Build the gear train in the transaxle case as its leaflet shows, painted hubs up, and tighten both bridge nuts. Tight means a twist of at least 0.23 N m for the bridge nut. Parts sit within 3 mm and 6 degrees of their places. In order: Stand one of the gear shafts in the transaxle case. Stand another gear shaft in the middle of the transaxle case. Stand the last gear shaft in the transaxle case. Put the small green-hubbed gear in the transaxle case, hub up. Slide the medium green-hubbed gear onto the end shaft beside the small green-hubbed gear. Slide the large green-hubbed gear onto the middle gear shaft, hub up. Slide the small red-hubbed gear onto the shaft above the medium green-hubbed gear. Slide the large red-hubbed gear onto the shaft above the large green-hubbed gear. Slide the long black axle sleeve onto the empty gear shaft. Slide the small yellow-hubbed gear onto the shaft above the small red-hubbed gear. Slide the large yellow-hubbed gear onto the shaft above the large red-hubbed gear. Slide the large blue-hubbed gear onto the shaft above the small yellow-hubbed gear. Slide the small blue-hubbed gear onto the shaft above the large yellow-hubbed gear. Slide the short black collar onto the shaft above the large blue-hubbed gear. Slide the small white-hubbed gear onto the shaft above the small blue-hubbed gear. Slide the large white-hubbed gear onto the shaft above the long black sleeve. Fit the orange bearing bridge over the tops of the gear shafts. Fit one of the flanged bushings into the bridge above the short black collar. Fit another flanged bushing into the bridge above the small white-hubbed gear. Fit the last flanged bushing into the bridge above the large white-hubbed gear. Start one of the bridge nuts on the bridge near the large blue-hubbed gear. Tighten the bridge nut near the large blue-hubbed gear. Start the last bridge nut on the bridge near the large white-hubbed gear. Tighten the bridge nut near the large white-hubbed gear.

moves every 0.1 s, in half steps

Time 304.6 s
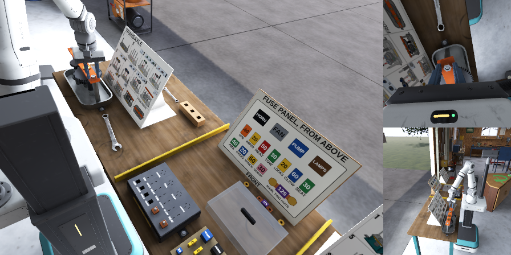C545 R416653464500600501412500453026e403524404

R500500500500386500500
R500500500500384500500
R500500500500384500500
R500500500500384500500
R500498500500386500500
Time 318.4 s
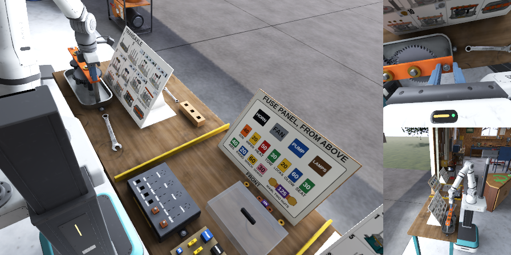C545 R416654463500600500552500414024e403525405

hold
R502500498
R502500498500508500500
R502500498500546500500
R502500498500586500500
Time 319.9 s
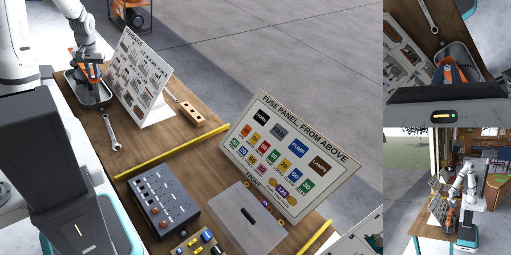C545 R415654464500600501400501499016e403524405

R504500500500616500500
R504500500500616500500
R504500500500618500500
R504500500500618500500
R504500500500618500500
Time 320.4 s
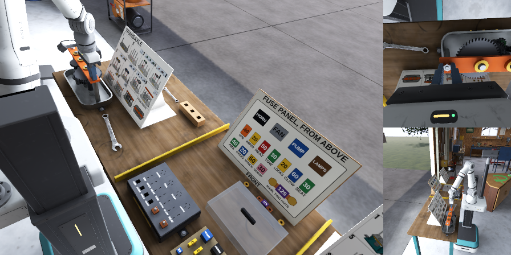C545 R415654464501600500446500584016e403524405

R504500500500616500500
R504500500500616500500
R504500500500616500500
R504500498500618500500
R504500498500612500500
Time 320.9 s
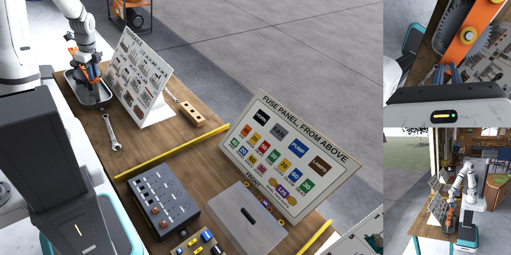C545 R415654464501600500542500591016e403525405

R504500498500586500500
R504500498500558500500
R504500498500540498500
R504500498500536498500
R504500498500536498500
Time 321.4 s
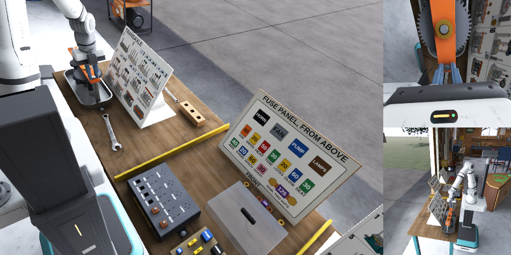C545 R415654464501600500582500557016e403525405

R504500498500538500500
R504500498500538500500
R504500498500534500500
R504500498498524498500
hold
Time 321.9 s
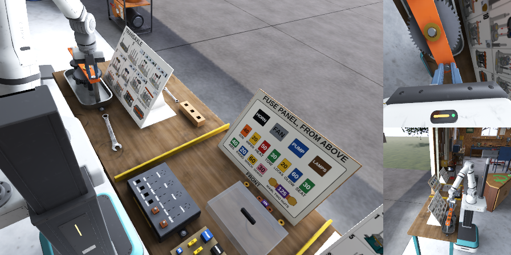C545 R415654464500600500594500534016e403525406

hold
hold
R502500500500500500500
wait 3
R500500500500500500500
hold
hold
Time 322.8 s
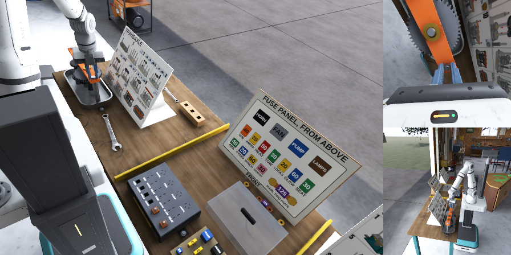C545 R415654464500600500594500534016e403525406

hold
R500500500500502500510
hold
hold
hold
R500500500500500500500
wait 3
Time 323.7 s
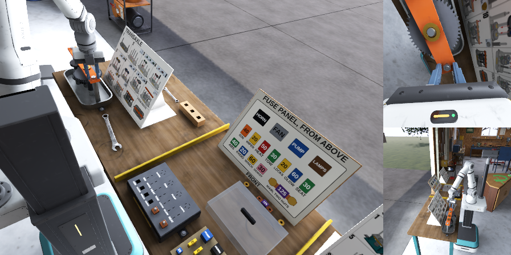C545 R415654464500600500594500533026e403525406

R502480500500504500524
R504458498
R502428498
R500414498
R500420500
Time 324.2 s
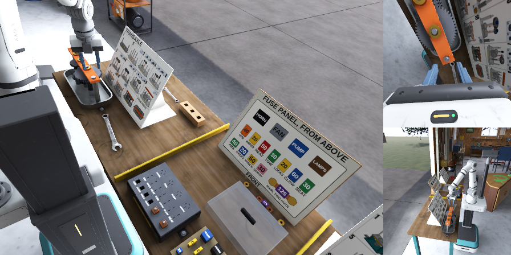C545 R416640463501600500595499531049e401522395

R500442500
R500470502
hold
R500500500
hold
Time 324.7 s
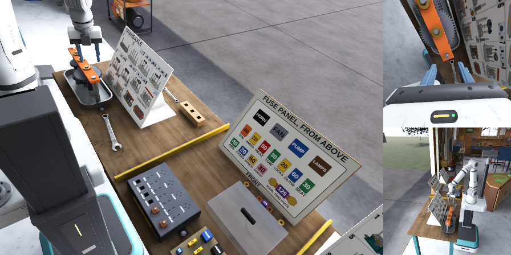C545 R416634464501600499595500531050e400521390

hold
hold
hold
hold
hold
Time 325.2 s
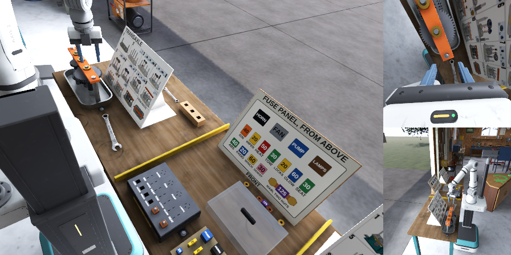C545 R416634464501600499595500531050e400521390

done
